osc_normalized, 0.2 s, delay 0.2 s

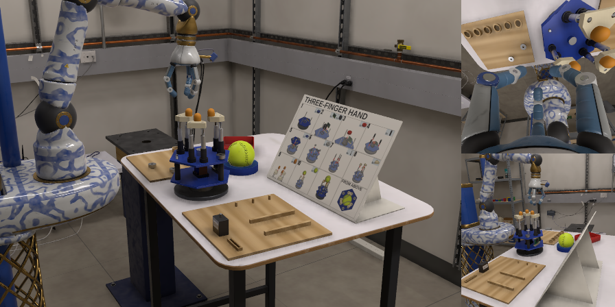R 458 34 293, -9 -1 -100, -64 -77 7, 43, tips 0 -30 146, 26 15 146, -25 15 146. Base. Camera -172 -1566 650, 42 85 -31, 89 -45 -1

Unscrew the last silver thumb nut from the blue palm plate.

[0.080, -0.290, 0.001, 0.001, -0.008, -0.201, 0.39, 0.000, 0.000, 0.000, 0.000, 0.000, 0.000, 0.000, 0.000, 0.000, 0.000, 0.000, 0.000]
